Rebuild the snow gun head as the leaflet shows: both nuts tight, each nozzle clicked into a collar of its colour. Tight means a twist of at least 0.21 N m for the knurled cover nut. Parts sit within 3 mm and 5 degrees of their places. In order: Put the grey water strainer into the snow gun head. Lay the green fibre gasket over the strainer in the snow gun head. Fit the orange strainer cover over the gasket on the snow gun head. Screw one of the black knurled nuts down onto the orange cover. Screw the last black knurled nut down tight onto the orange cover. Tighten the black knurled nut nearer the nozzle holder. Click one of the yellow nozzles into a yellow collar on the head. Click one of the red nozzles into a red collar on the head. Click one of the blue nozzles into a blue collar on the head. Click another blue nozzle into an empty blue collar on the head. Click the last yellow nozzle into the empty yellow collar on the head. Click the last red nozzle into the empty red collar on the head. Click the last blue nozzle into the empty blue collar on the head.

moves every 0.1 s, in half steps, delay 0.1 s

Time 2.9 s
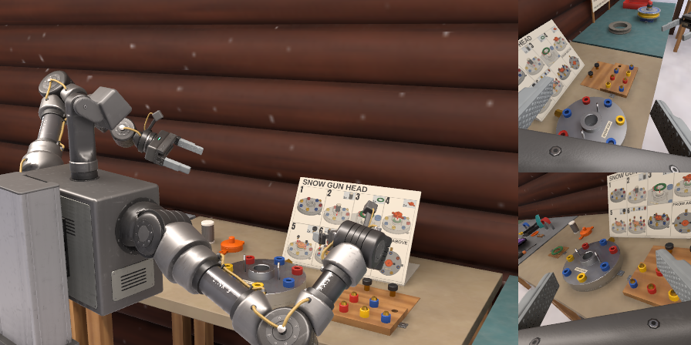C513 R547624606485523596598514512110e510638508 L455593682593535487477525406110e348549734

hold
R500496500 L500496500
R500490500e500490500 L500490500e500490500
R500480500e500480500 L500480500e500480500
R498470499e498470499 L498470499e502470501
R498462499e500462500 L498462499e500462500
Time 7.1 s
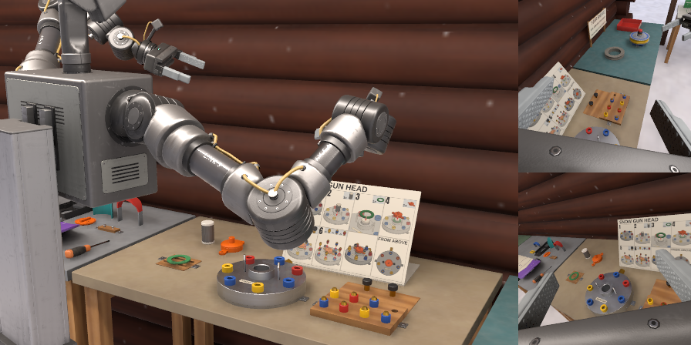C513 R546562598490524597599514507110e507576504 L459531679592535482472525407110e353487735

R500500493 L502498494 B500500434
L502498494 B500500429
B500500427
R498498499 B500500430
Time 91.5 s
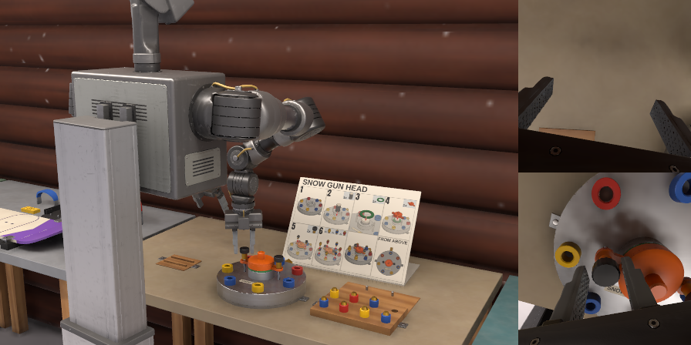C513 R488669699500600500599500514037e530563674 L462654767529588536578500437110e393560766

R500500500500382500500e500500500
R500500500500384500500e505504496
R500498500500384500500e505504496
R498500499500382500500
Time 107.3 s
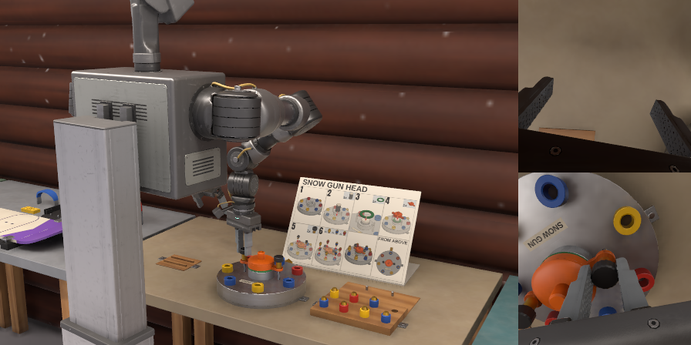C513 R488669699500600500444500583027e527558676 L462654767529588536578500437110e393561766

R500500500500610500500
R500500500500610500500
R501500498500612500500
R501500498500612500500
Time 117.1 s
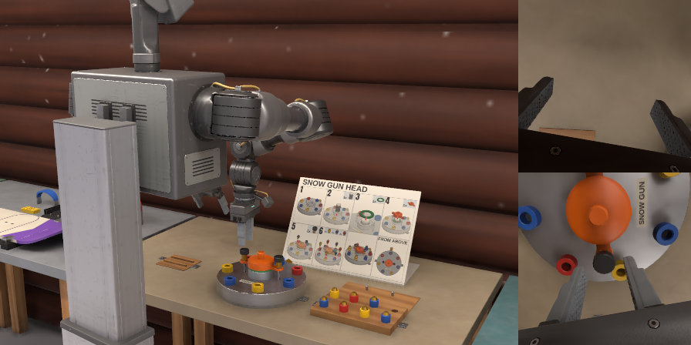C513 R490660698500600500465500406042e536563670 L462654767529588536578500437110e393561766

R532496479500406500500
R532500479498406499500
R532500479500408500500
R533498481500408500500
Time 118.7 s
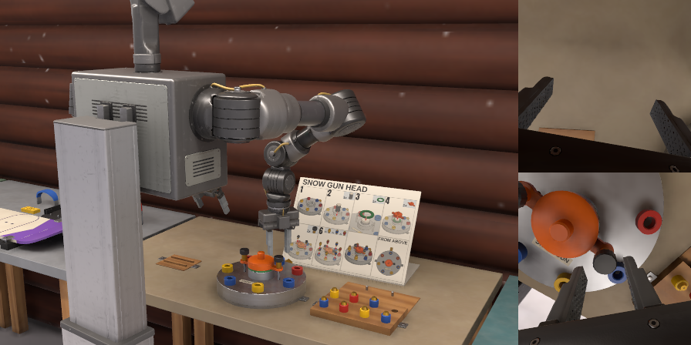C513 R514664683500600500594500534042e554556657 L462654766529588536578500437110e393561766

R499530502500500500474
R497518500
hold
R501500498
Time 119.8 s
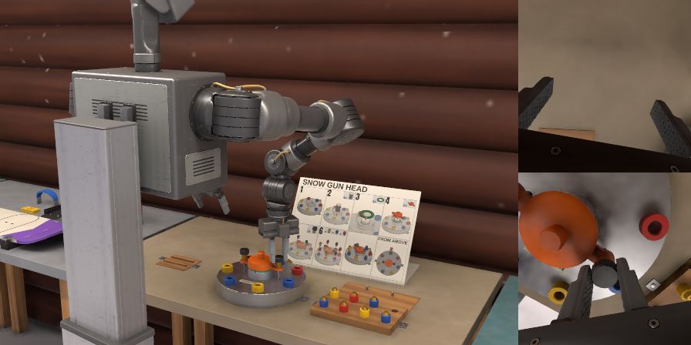C513 R514669684500600500594500534027e553561657 L462654767529588536578500437110e393561766

R498498499500616500500
R498498499500618500500
R498498499500618500500e506520487
R497498498500618500500
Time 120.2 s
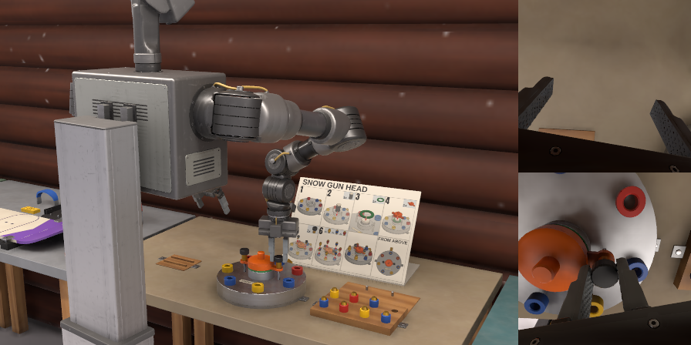C513 R514669684500600500593500464027e555567654 L462654767529588536578500437110e393561766

R497498498500618500500
R497498498500616500500
R497498498500604500500
R497498498500586500500
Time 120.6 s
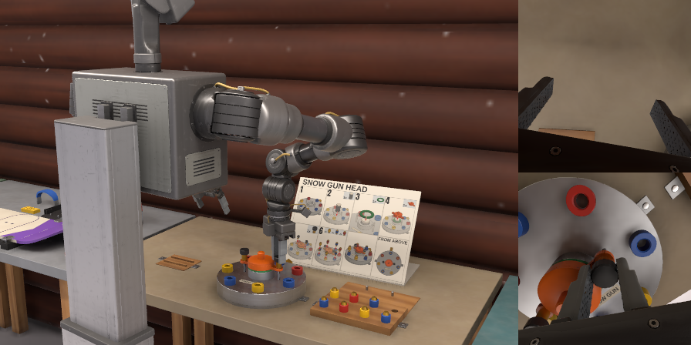C513 R514669684500600500538500407027e556571651 L462654767529588536578500437110e393561766

R496498499500576500500e501510496
R497498500500572500500
R500498500500556500500
R501498498500538500500
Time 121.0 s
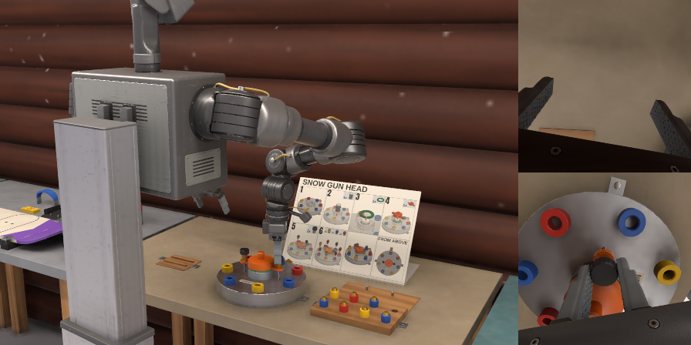C513 R513669684500600500483500401028e556574650 L462654767529588536578500437110e393561766

R501498498500530500500
R501500498500528500500
R501500498500526500500e500498500
R498500499500524500500
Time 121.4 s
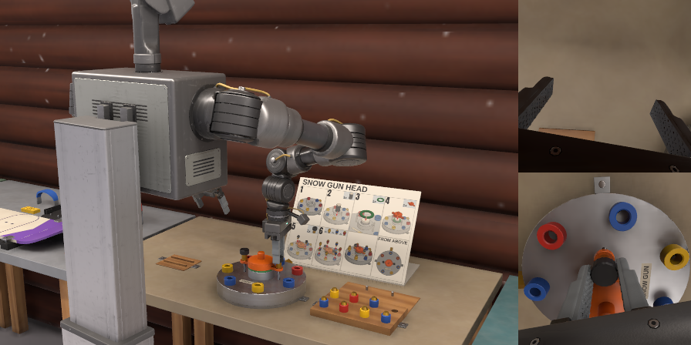C513 R514669684500600500462500408028e556576649 L462654767529588536578500437110e393561766

R498500499500516500500e499492504
hold
hold
hold
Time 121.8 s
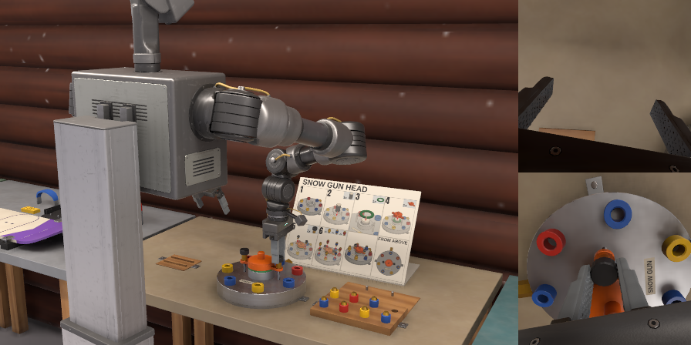C513 R514669684500600500452500412027e556574649 L462654767529588536578500437110e393561766

R500500497500516500500
R500500497500528500500
R500500497500524500500
hold
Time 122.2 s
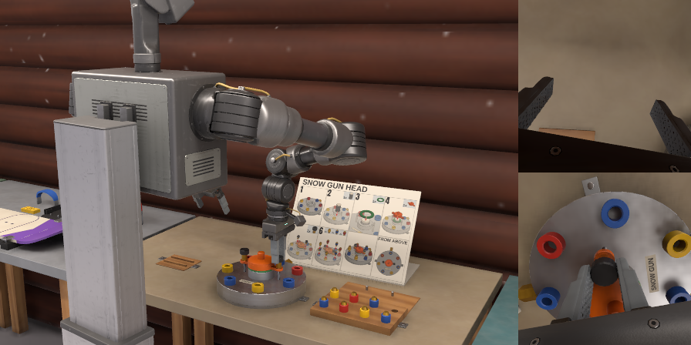C513 R514669684500600500444500417027e556575649 L462654767529588536578500437110e393561766

hold
R500500497499502502515
hold
hold
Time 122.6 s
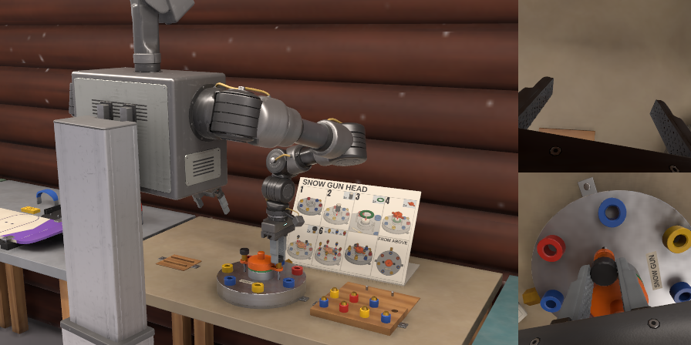C513 R514669684500600500441500419031e556575649 L462654767529588536578500437110e393561766

hold
R502496501
R502476501500498497500e502472511
R506458499501492496500e504444518
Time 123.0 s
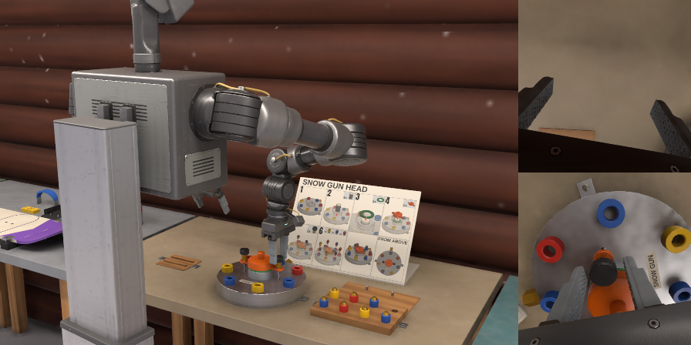C513 R514669683500600500440500420042e557575649 L462654767529588536578500437110e393561766

R523458489501476491500
R543470481502458487500
R557488474500450483500
R564500472501448481500
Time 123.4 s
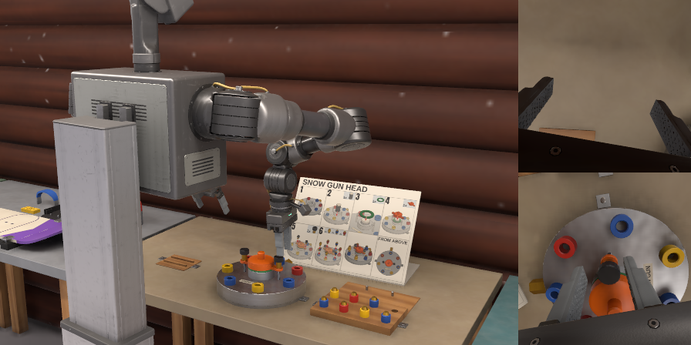C513 R519661681507600502458504409042e559566650 L462654767529588536578500437110e393561766

R561510472501448481500
R560512474503448482500
R560512474503448482500
R560512474503448482500
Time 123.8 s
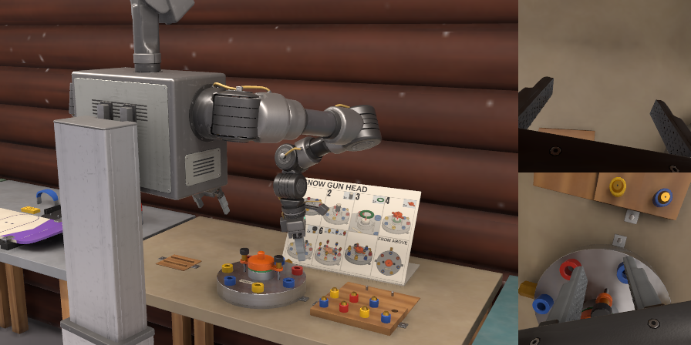C513 R532663676518598508495509400042e563564644 L462654767529588536578500437110e393561766

R559512476501448481500
R560514474501448481500
R559518476503448482500
R552526478503450482500
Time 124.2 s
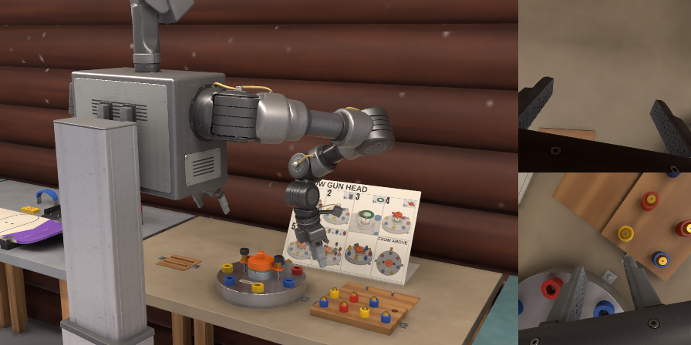C513 R545666670526595517533508406042e569564634 L462654767529588536578500437110e393561766

R544538482503448482500
R534546487503448482500e520544416
R522548493502454484500e512554420
R512544496502460487500
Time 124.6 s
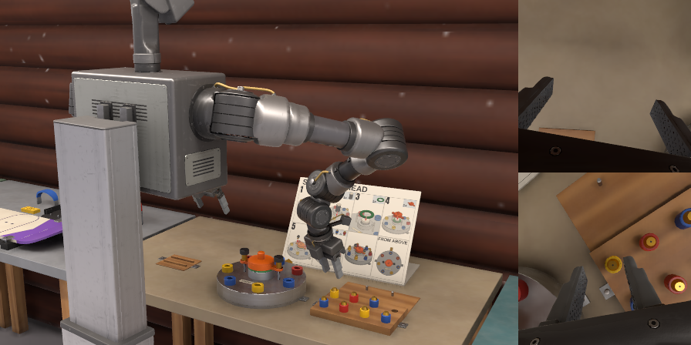C513 R553674667530591528564503423042e574570619 L462654767529588536578500437110e393561766

R504528501501474491500
hold
hold
hold
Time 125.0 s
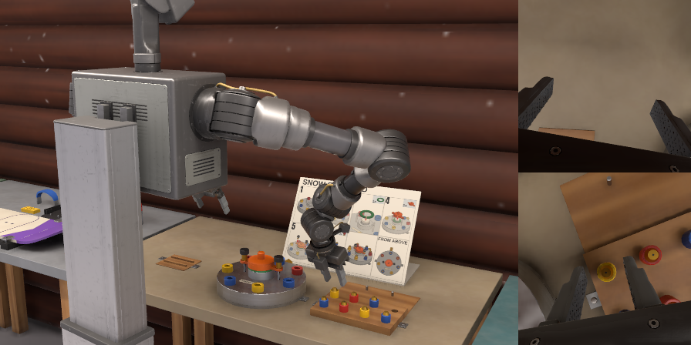C513 R554679667530590533575499434042e575575612 L462654766529588536578500437110e393561766

hold
hold
R500518500e496522488
R502538501e491540481
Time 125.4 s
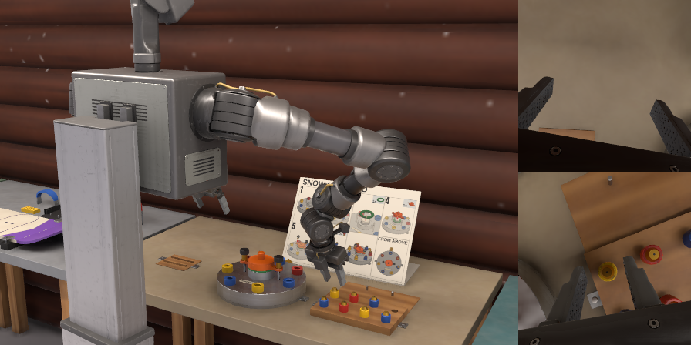C513 R554679667530590533575500434042e575575612 L462654766529588536578500437110e393561766

R503546500
R502540501
R499526502
R498510499
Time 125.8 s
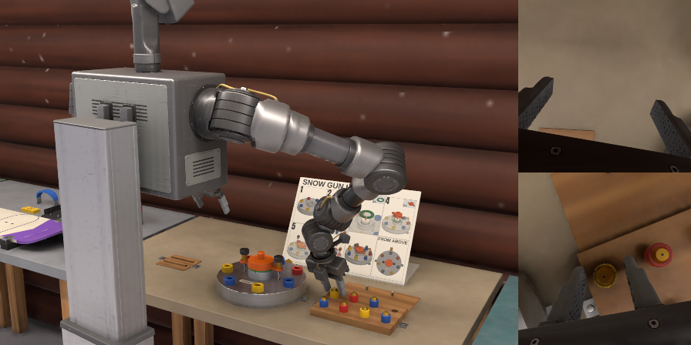C513 R554688667530590533575500434042e573582610 L462654766529588536578500437110e393561766

hold
R501498498502500501470
R500500500
hold
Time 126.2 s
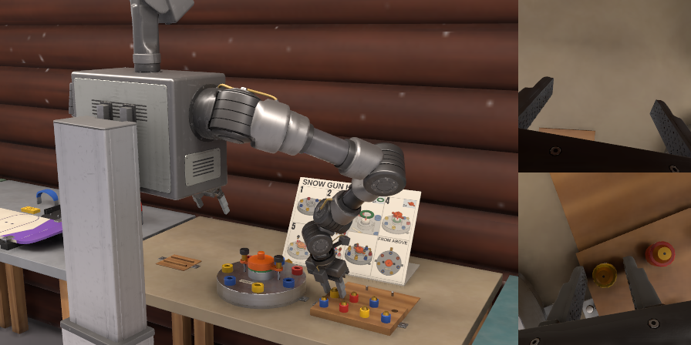C513 R554688667529590534575500434035e573583610 L462654767529588536578500437110e393561766

hold
hold
hold
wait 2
R500478500
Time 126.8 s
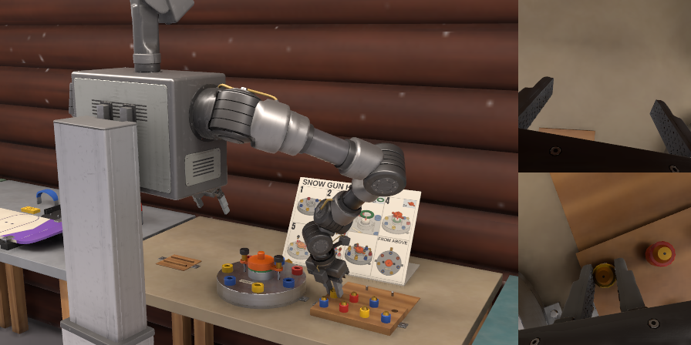C513 R554688667529589534575501434023e573583610 L462654767529588536578500437110e393561766

R500454500
R496428502500498500500
R489412505498496499500
R476400510498494499500e513442524
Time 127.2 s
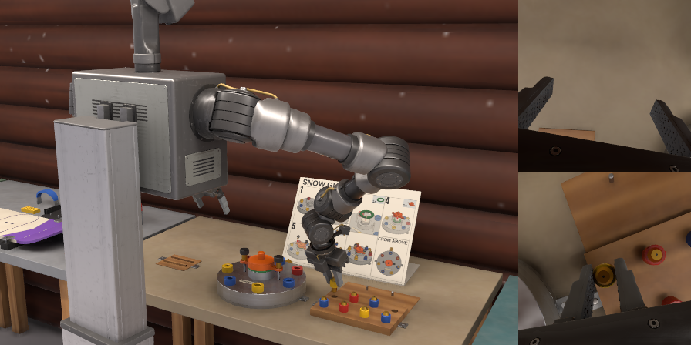C513 R554678667529589534576501435023e575579608 L462654767529588536578500437110e393561766

R460404518500492500500e503442548
R439412528500492500500e491448582
R424426535498492499500e476456613
R412442541498492499500e454466634
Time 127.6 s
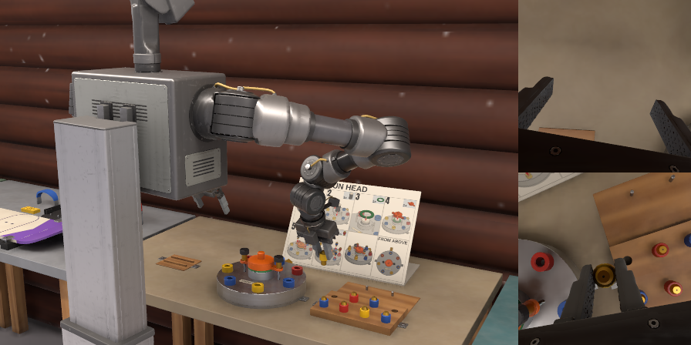C513 R544659671527589536579501439023e576567616 L462654766529588536578500437110e393561766

R404458545498492499500e435466647
R397472545500492500500e413458654
R394482545500492500500e393450655
R396492544498490499500e384458636
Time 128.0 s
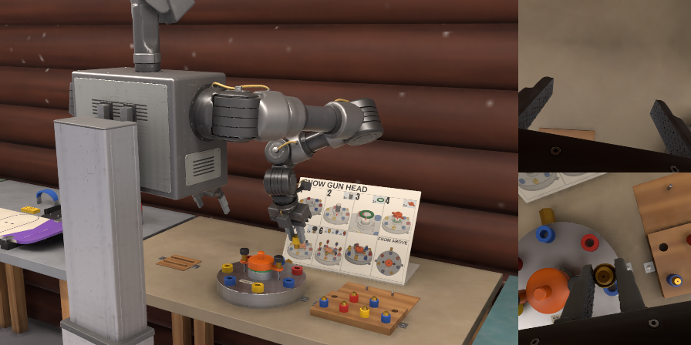C513 R525651680525589538583501444023e564560645 L462654767529588536578500437110e393561766

R397496545498492499500e379468615
R397498545500492500500e380472597
R396500544500492500500e384488577
R397502542500492500500e398500560
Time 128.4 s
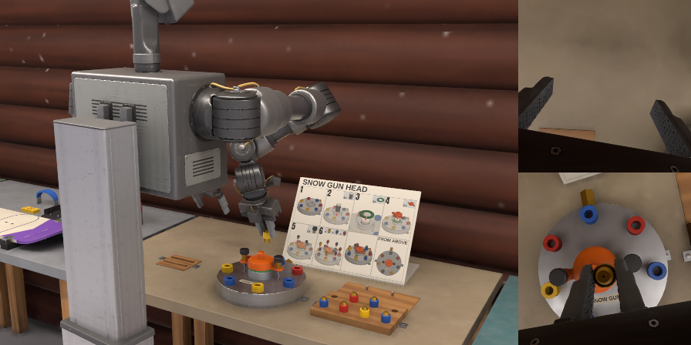C513 R504651690523589539586500449023e539552669 L462654767529588536578500437110e393561766

R397510542500492500500e406516546
R405530541502490501500e416532532
R415552538502490501500e437562517
R437570527502492501500e462580502
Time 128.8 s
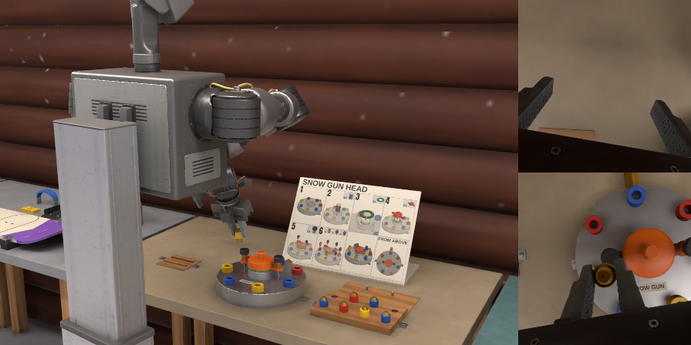C513 R483655698521589540589500454023e519555679 L462654767529588536578500437110e393561766

R458580517499492502500e482590487
R481570509500494500500e505584479
R493554503502496501500e516572474
R501530498e515542482
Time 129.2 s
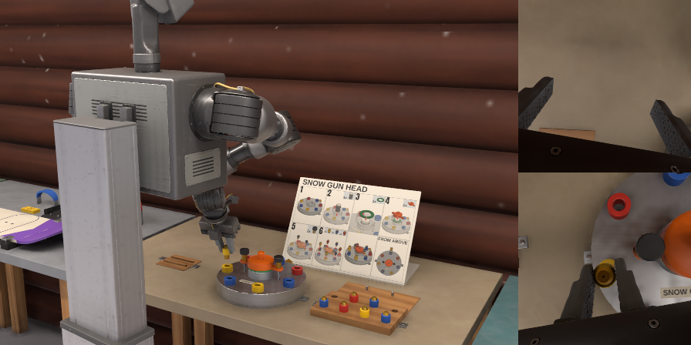C513 R475669702519590540591500458023e514572678 L462654767529588536578500437110e393561766

Re509516491
hold
hold
R502502501498500499500
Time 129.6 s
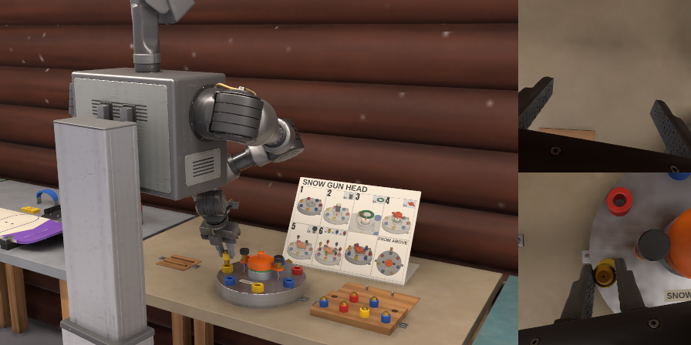C513 R475672702518589541591500459023e516577676 L462654767529588536578500437110e393561766

R504506501
R503512500e505514493
R501514498e508522489
R500516500e509526487
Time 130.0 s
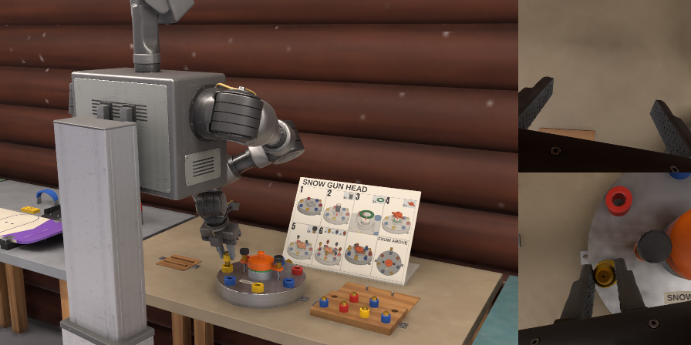C513 R476673702519590540591500459023e516578675 L462654767529588536578500437110e393561766

R500518500e508528486
R500522500e509530484
R500524500e510528485
R502520501e508526486
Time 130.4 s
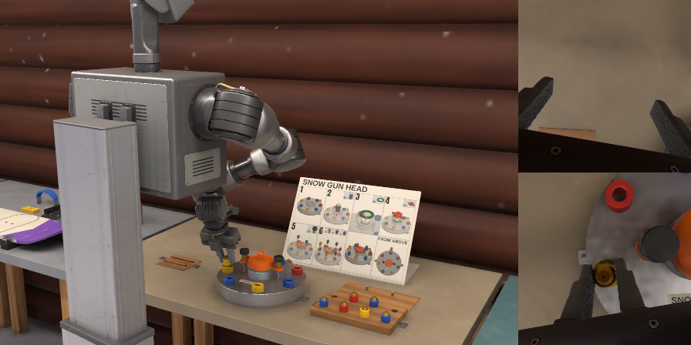C513 R476677702519589541591500459023e517584673 L462654766529588536578500437110e393561766

R502518501e508524486
R502516501
R502514501
R500508500
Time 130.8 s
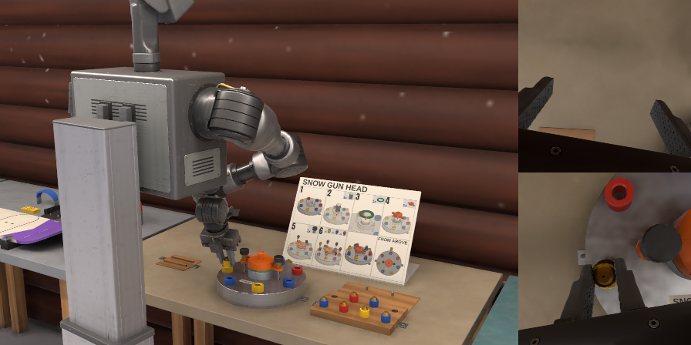C513 R476678702519589541591500459023e519587670 L462654766529588537578500437110e393561766

R500500500
R501498498
hold
hold
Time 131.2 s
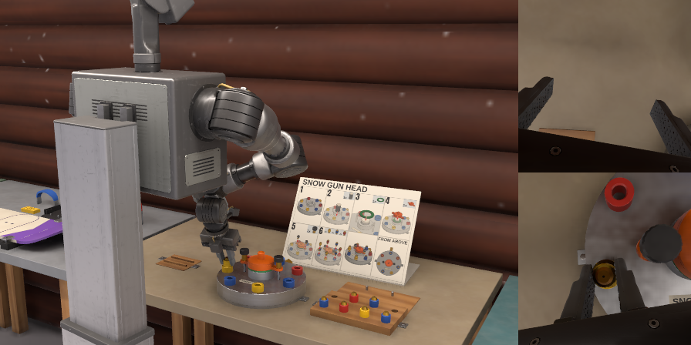C513 R476678702518589541591500459023e519587671 L462654767529588536578500437110e393561766

R500498500500500500517
hold
hold
hold
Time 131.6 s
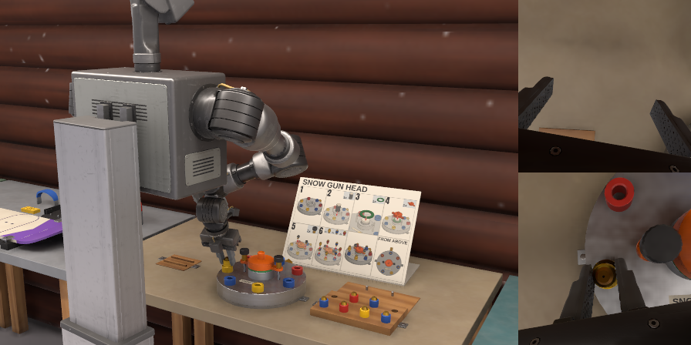C513 R476678702518589541591500459031e519587671 L462654767529588536578500437110e393561766

hold
hold
R501496498
R501478498
R500452500
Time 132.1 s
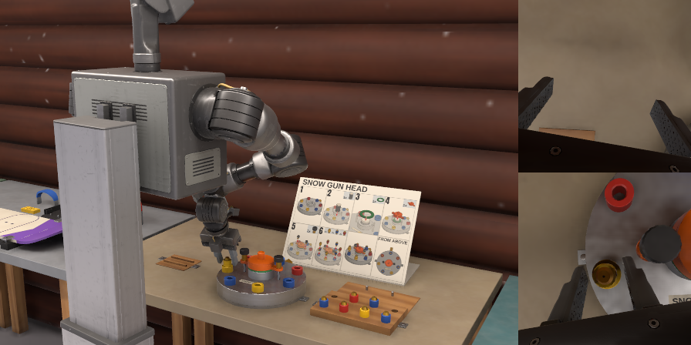C513 R476677702518590541591500459040e519587671 L462654767529588536578500437110e393561766

R500422500500502500500e487426535
R504402498500506500500e476380551
R513388495500508497500e470350552
R521388491498510499500e473338538
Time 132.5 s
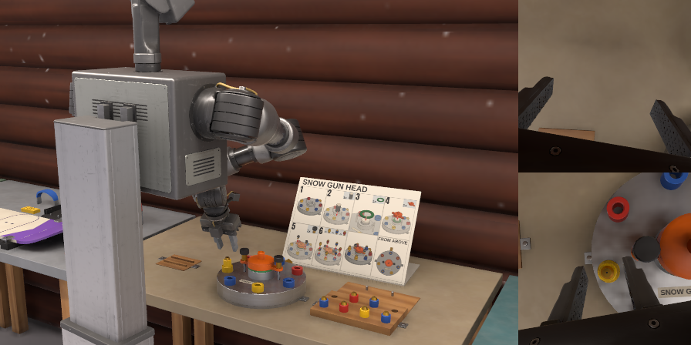C513 R476663702518589541591501458040e517573677 L462654767529588536578500437110e393561766

R533390484498510499500e481336521
R546394476498510499500e503356500
R561404470500510500500e519370484
R573414466500510500500e541386470
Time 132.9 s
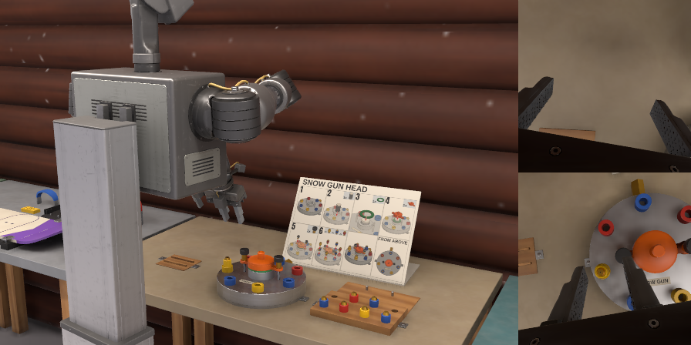C513 R482640699522589539588500452040e514542681 L462654767529588536578500437110e393561766

R585426462498508499500e559410458
R592444457498508499500e575434450
R598458454500508500500e582444443
R603470451500510500500e589460436
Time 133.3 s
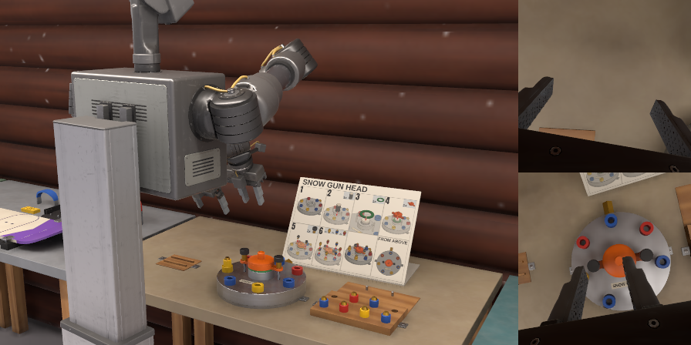C513 R499625691525589538585500447040e525523673 L462654767529588536578500437110e393561766

R606482450500510500500e602480425
R607490449500510500500
R609500450501508498500
R607508449501508498500
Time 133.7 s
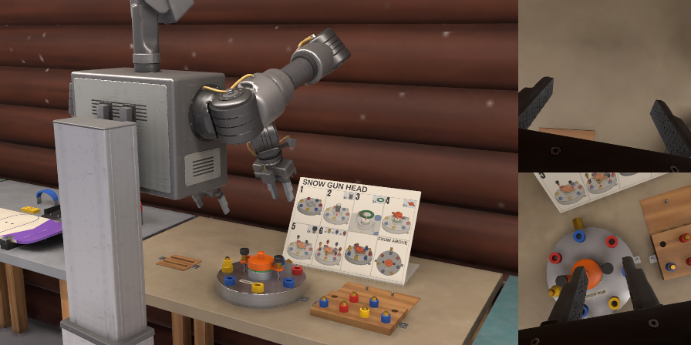C513 R520620681527589537581500441040e546517658 L462654767529588536578500437110e393561766

R605520449500508500500
R602528450500510500500
R597544453500510500500
R592554457501508498500e570586370
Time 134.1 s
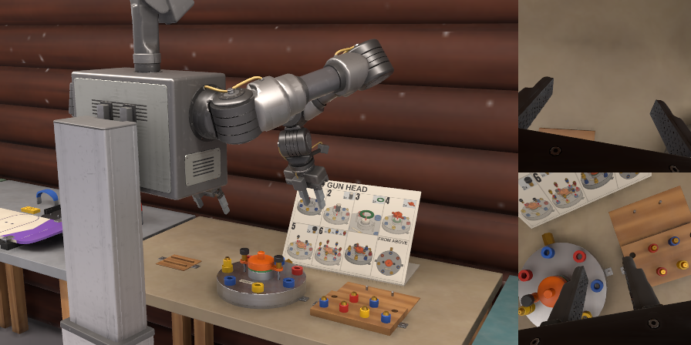C513 R542624671529589535577500436040e568525633 L462654767529588536578500437110e393561766

R584572461501508498500
R572584468500508500500
R558596473500508500500e519602411
R545602478501508498500e508602430
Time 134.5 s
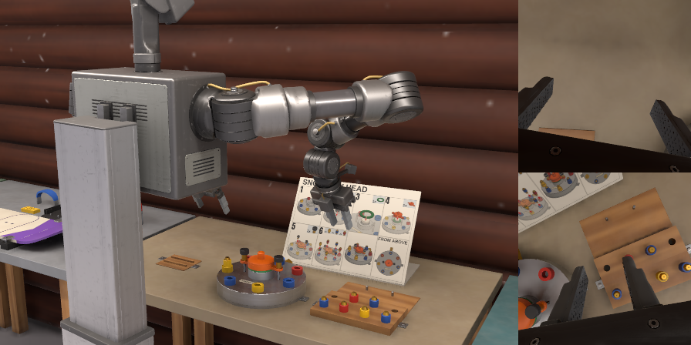C513 R559638663531589533573500432040e580543609 L462654766529588536578500437110e393561766

R530608485501510498500e499592460
R520610492501508498500e493580483
R510610497503508500500e488576496
R503602500503508500500
